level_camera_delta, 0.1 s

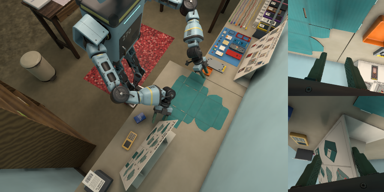R 69 1039 264, -29 61 -74, 95 30 -12, 62. L 420 1014 611, 55 75 -36, 55 0 83, 38. Base. Camera 1120, -2 92 40, 100 3 0

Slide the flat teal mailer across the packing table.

R487499505500497500499 L500500500 B500500500
